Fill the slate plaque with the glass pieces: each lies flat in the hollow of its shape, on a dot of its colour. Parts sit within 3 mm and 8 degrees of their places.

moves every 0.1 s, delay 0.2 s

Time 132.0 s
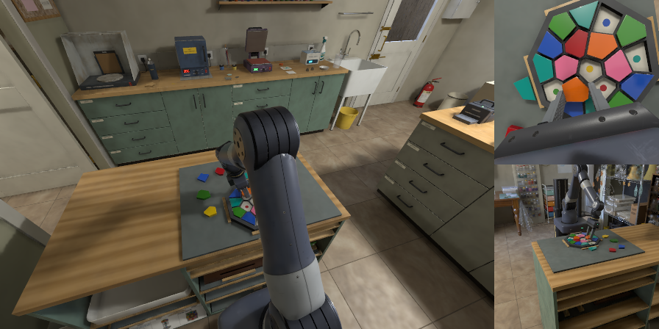C542 R498660380527596508530499405046e506548317

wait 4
R500499500
hold
hold
R500499499
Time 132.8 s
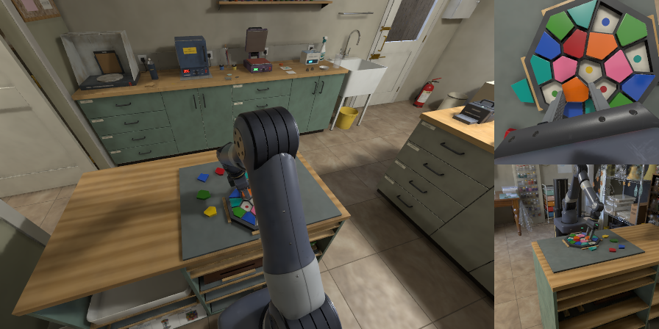C542 R498661380527596507529499404046e506548318

hold
R500500499
R500502500500501500500
R500504500
R500504499
R501504499
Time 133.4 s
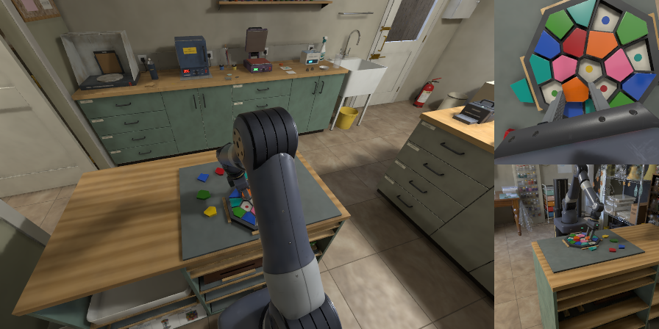C542 R497662380527596507529499404046e506548318

R501504499
R501504500500501499500
R500503500
R500502499500500500500
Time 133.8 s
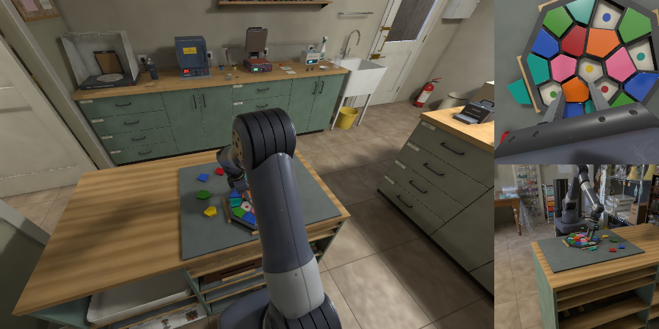C542 R498664380527596507528499404046e505550319

hold
hold
R500500499500500500510
R500500499500500500506
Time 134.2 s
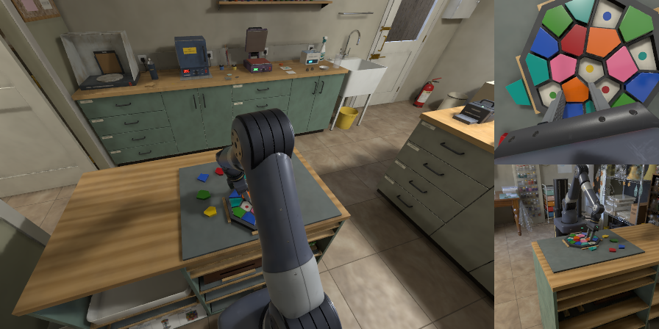C542 R497665380528596507528499404046e505550320

hold
R501500500
hold
hold
